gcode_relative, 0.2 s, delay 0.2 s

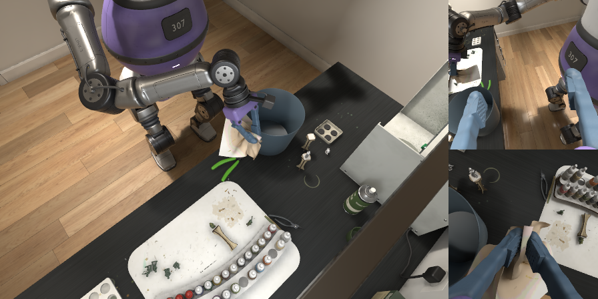R 651 -101 223, 51 7 -86, 14 -99 0, 2. L 388 200 432, -15 -87 -46, -99 10 13, 100. Camera 899 -431 862, -37 33 -87, 65 76 1

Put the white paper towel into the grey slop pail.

T1 G91 G1 X0.0 Y0.1 Z0.0 A0.0 B0.0 C0.0 S3.2
T2 G91 G1 X0.0 Y0.1 Z0.0
